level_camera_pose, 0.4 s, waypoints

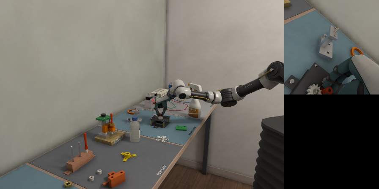R 117 493 1325, -4 100 1, -90 -4 43, 7, tips 15 34 124, 24 56 125, 7 56 125, -10 42 59, -21 41 54. Base. Camera 567, 0 26 96, 100 1 0
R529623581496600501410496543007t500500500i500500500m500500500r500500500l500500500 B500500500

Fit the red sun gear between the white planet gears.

R529623581496600501410496543010t500498500i500502500m500502500r500500499
